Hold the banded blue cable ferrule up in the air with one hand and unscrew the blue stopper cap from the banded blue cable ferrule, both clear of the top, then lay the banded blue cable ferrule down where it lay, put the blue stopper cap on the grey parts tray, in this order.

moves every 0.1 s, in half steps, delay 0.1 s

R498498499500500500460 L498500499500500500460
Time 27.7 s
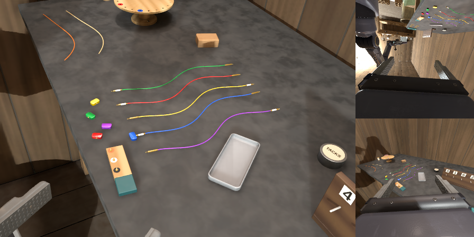C541 R487570296544517588590493457110e425500279 L409563429565515426575502566110e327496443

R499500502498500499460 L502500497503502499460
R500500504498500499460 L508502493505506498460
R500502512496500500500 L522508485514510496500
R502504517492500498500 L540514474524516495460
R503506523486498497460 L556520463533524494460
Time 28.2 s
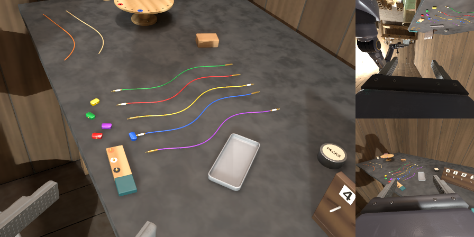C541 R487570298544519588590491457092e424500280 L413565426561520423579495562084e329497444

R505508528483498497460 L568526453542532491460
R508510534480500495464 L577528449545536489463
R510512540478500494500 L581530447548536488500
R509512542476500493500 L584534444550536489500
R508512543475498495500 L585536443552538490500
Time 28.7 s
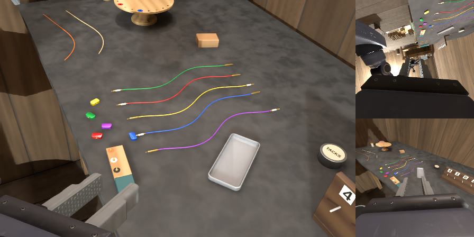C541 R490573307544533584590480461034e422496286 L434573413539548421591469526026e345500447

R508512543475498495500 L582536445552536490500
R509512542478500494500 L581536447551536487500
R509510542478500494500 L581538447551538487500
R508512543475498495500 L581542447550538489500
R509512542475498495500 L578544448550536489500
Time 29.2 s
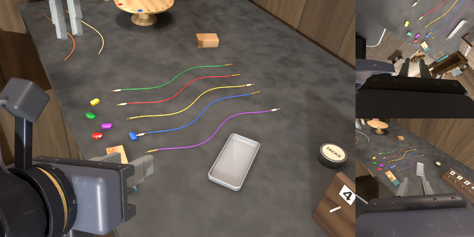C541 R493577319545549575589467468034e417491293 L457583398519579442587459474026e372504438

R509510542476500493500 L577546449550536489500
R508512543476500493500 L577550449551536487500
R509512542477500496500 L571552455550536489500
R508510543477500496500 L566554457548534488500
R507508536480498495500 L556554465543530490500
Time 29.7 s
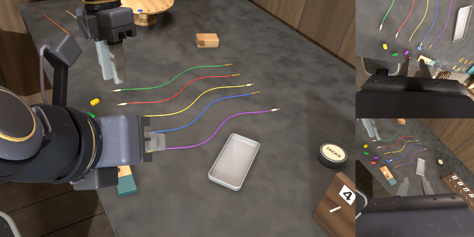C541 R496581331547562562587457477034e413489297 L479597383514597478566475429026e396514413

R503506531484498496500 L543550474537526491500
R503508527486500497500 L531550481532522493500
R502506522488500498500 L520544489525520493500
R502502517490500497500 L512538495519516495500
R500500512492500498500 L505526498514510496500
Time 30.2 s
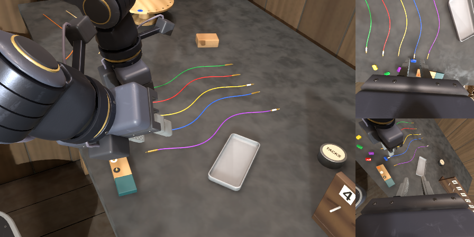C541 R498584338549569553586451484034e413489297 L490611377519598504546495412026e406526394

R500500509 L499516497508506498500
R500500504498500499500 L497508501505502498500
hold
hold
hold
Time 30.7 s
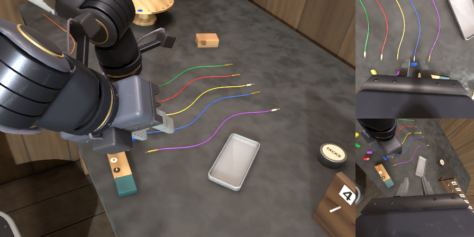C541 R499584340550570551585450486034e414489297 L490614377520597510543500410026e407529390

hold
hold
R495496502 L495496502
hold
R496496500
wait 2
L502510501500502500500
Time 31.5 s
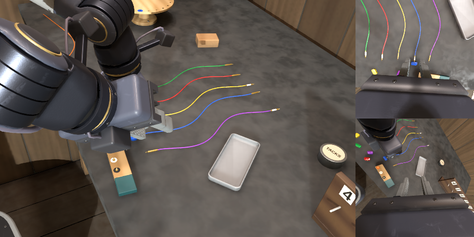C541 R498584340549570551586450486034e413489297 L490614377520597510543500410026e407528390

L505522503
L506528506500502500500
L504524505
L501520503
L499516502
